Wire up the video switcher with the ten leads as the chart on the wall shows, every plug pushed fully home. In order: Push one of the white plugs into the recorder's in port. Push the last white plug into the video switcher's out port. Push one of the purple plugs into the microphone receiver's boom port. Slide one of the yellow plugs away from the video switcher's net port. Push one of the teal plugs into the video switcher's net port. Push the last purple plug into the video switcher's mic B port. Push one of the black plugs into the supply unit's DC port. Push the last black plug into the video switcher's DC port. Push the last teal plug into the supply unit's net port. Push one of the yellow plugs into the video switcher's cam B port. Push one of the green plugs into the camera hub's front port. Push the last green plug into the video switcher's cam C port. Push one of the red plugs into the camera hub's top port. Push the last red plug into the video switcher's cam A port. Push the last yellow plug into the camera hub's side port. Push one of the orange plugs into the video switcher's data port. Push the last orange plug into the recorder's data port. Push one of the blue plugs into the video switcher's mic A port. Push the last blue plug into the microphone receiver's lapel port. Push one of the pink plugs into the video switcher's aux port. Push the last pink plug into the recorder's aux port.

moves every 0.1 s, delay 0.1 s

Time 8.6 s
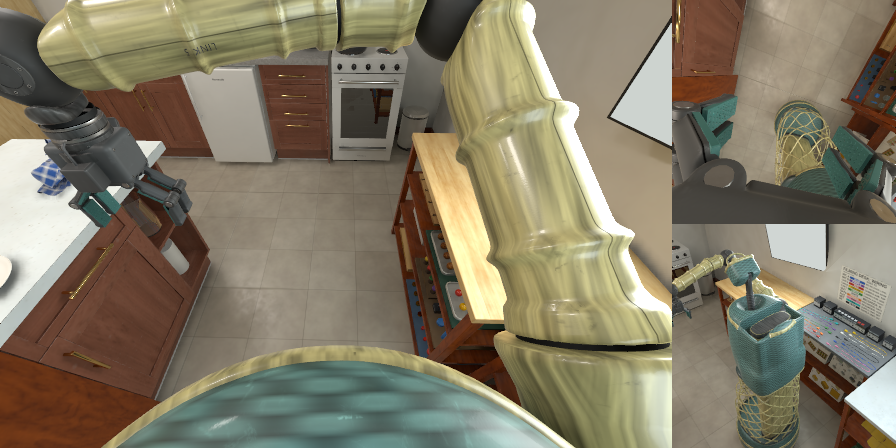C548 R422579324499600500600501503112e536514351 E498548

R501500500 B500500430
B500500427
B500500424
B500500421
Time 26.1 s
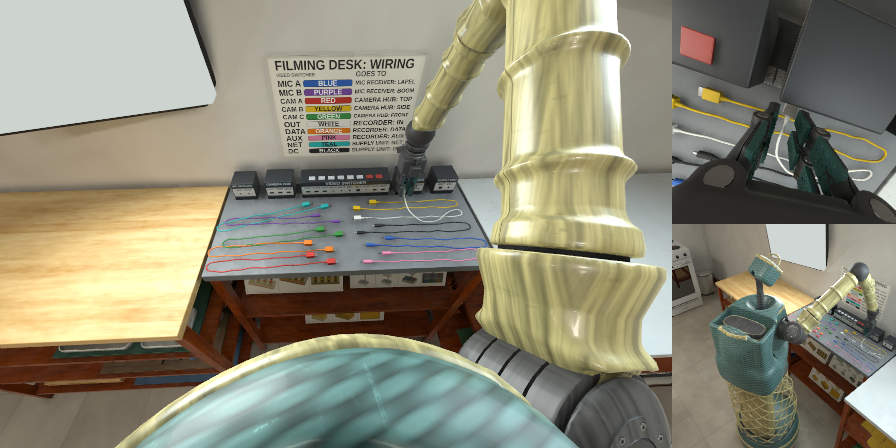C549 R564659431500600502599500512023e566501363 E476549

R465499473499462499500
R462500474500458499500
R461499476499457500500
R461499479499457500500
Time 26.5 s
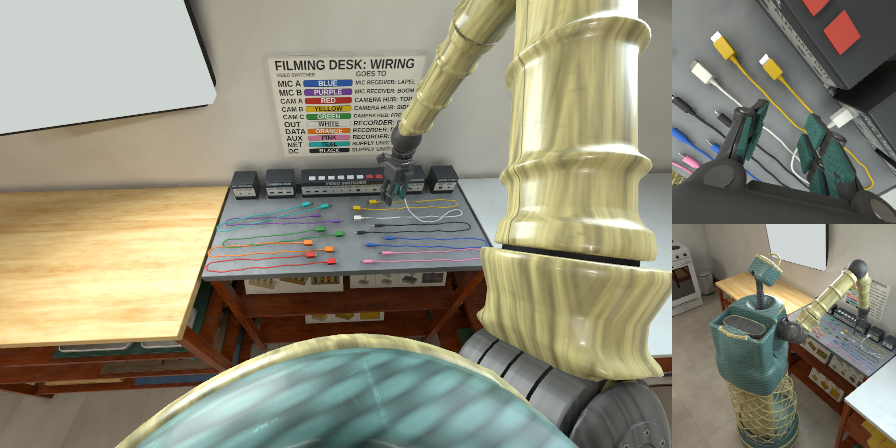C549 R550658419500600501578499562050e565496359 E476549

R461500481500458500500
R461500483500458500500
R466499486499463500500
R474499490499472500500
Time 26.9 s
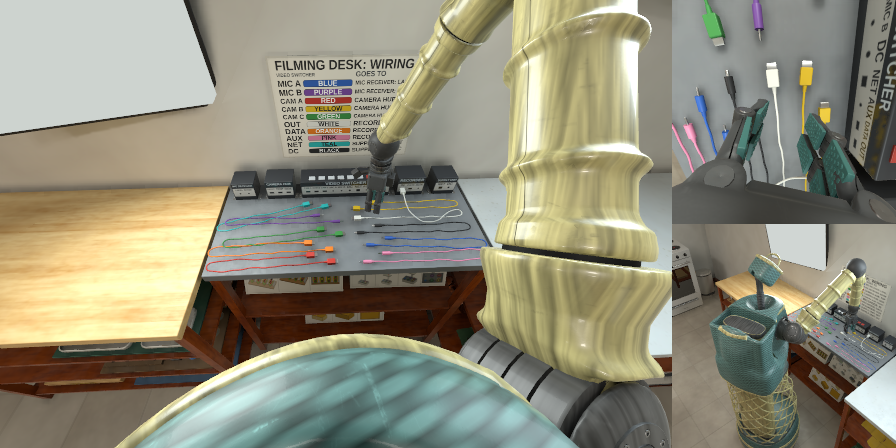C549 R533657411500600501523499597050e563495359 E476549

R484500494500483500500
R493501497500492501500
R498501499
hold
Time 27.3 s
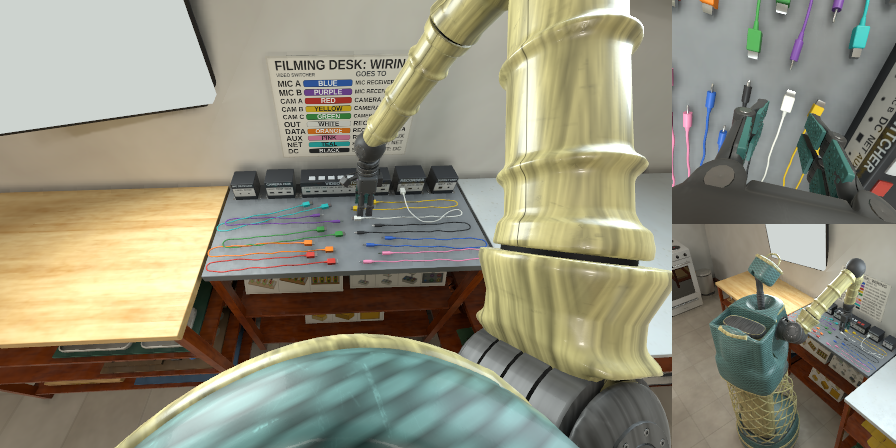C549 R525657408500600500494500600050e563496360 E476549

hold
hold
R500510500500500500478
R500520501
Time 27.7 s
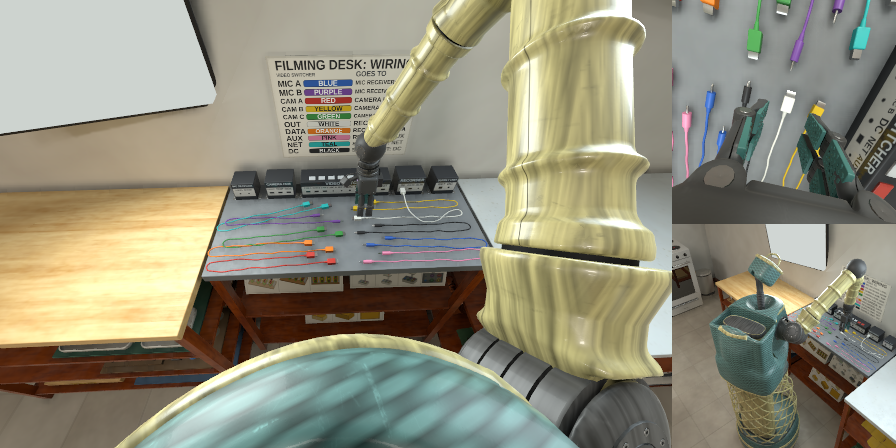C549 R525658408500600500494500600050e563496360 E476549

R500527501500501500500e492518514
R500526501e491518513
R500518500e493512509
R500507499500500500472e496506504
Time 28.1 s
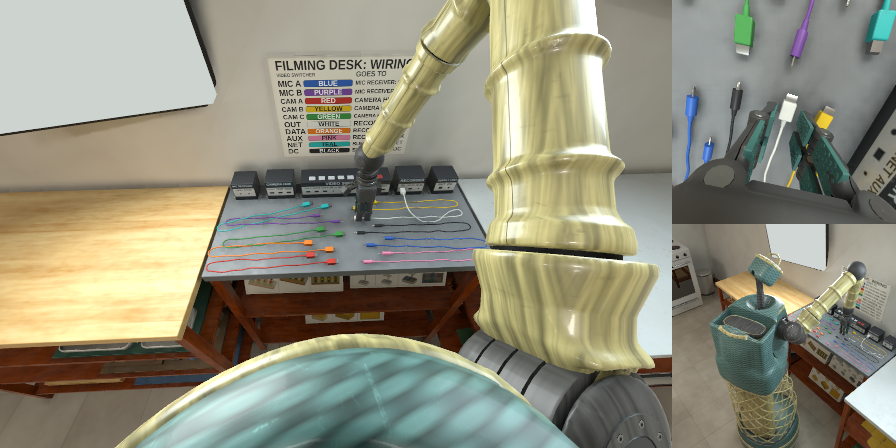C549 R525668408500600500494500600028e560504365 E476549

R499501499e498501501
Re499500500
hold
R500499500
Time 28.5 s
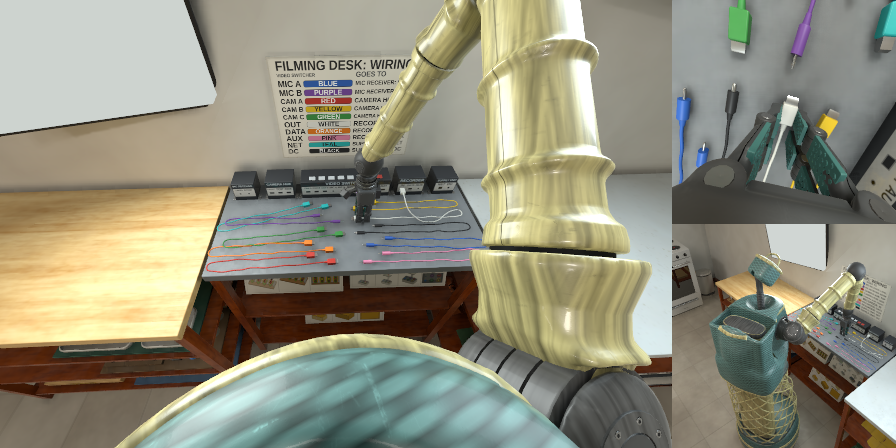C549 R525670408500600500494500600017e559505366 E476549

R500492500
R501481500500502500500
R504466502500508500500
R508457506500516500500e514473479
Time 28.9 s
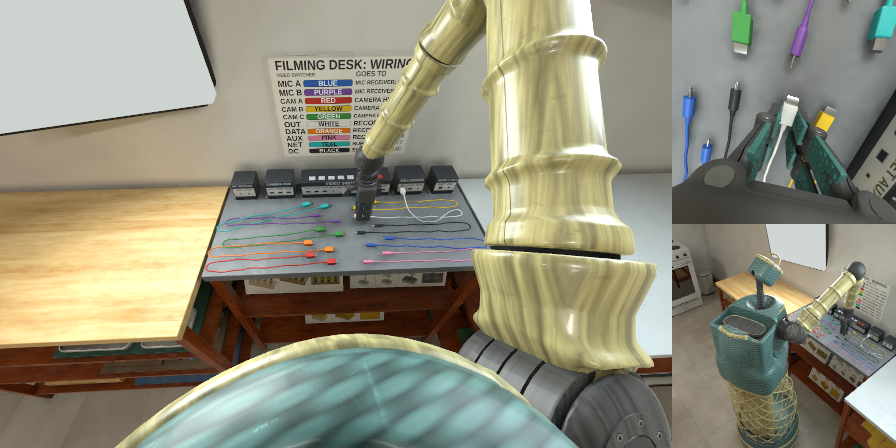C549 R525666408499600500496500600017e560502364 E476549

R513463511500527500500e509477481
R517476514500536500500e500484487
R520489516500541500500e493492494
R520496517500542500500
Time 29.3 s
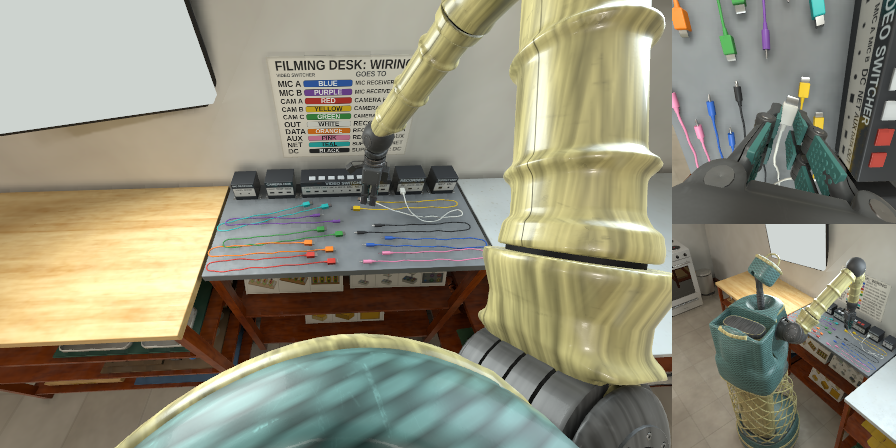C549 R531651413499600501534500594017e564492357 E476549

R520499516500542500500
R521499516500542500500
R521500516501541500500
R519500515501539499500
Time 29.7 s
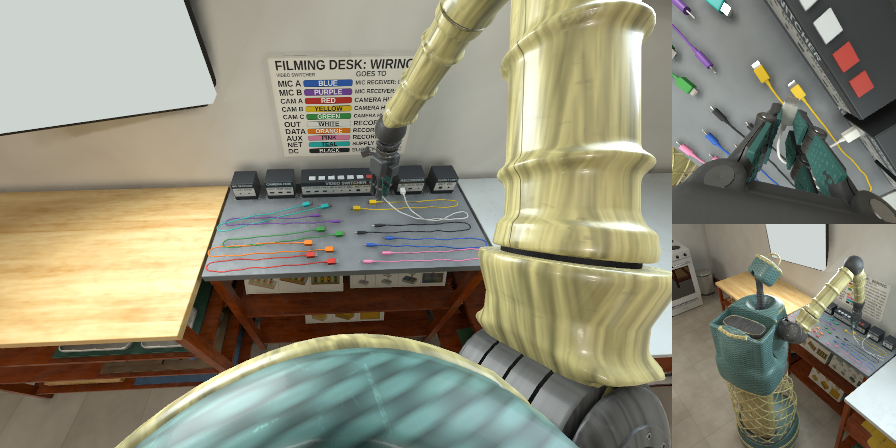C549 R540650420499600501584501554017e559492357 E476549

R515504513500531499500
R510510510500521500500
R505521508501511500500
R501528506501504500500
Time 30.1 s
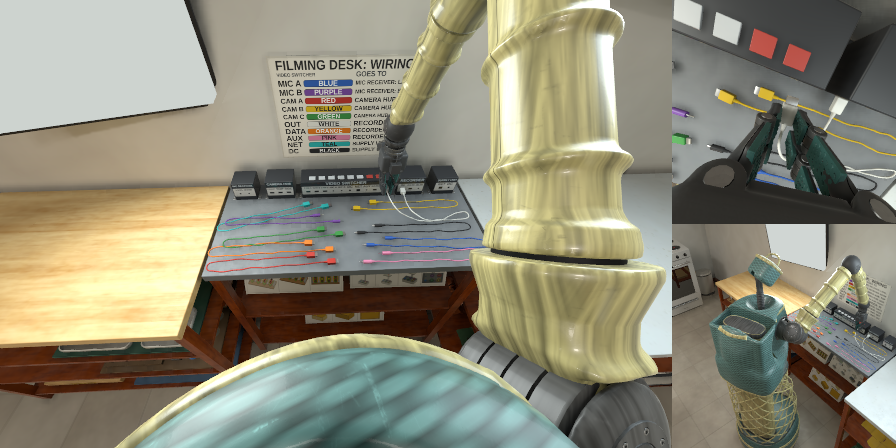C549 R547652426500600501600500509017e554495359 E476549

R500525504
R499516502
R499507500
hold
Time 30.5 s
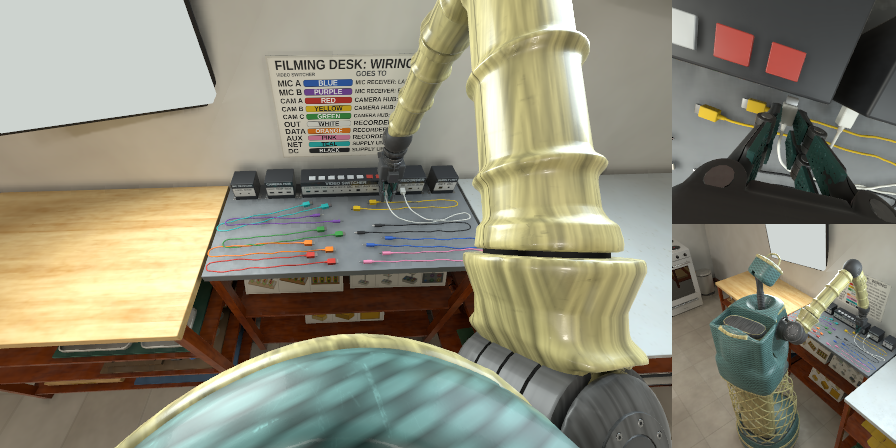C549 R547663428500600502600500505017e552502364 E476549

R500499500
hold
hold
hold
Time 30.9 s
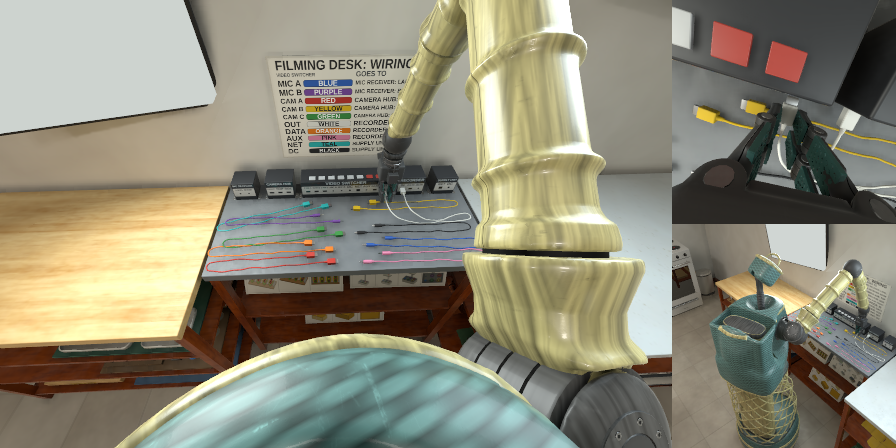C549 R547663428500600502600500505017e552503365 E476549

R499499501
R499500503
R499500505
R500500506
R500500507
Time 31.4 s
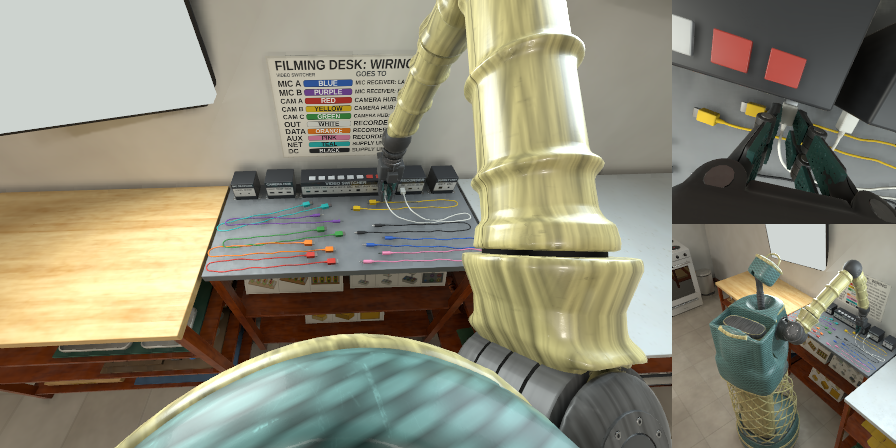C549 R547663430500600502600500505017e552503365 E476549

R499500507
R499500509
R499500510
hold
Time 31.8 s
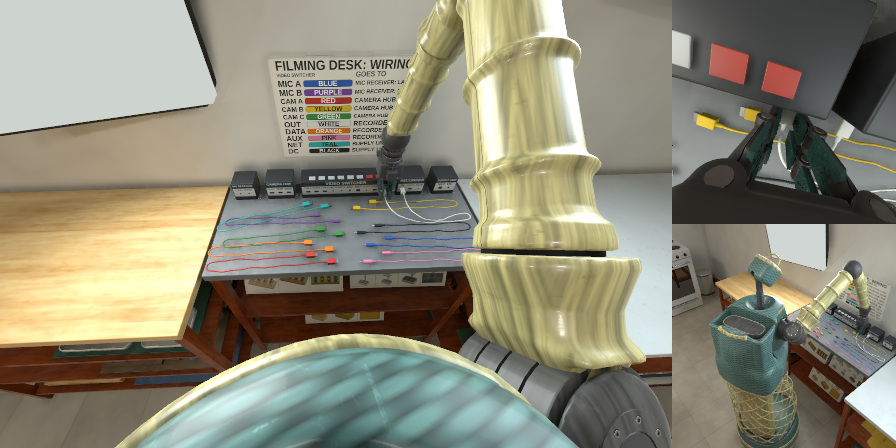C549 R547663432500600501600500505017e552505367 E476549

hold
R500500504
R500500502
R500500500
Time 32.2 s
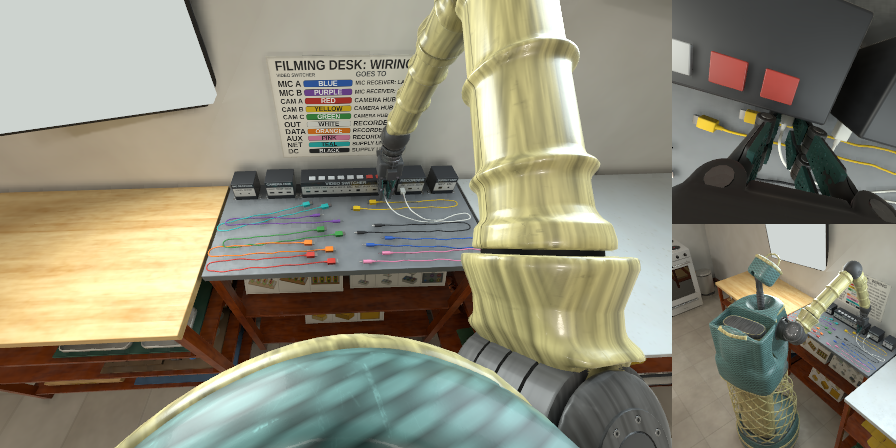C549 R547663433500600501600500505017e552505367 E476549

R500500499
hold
hold
R500500499500500500510
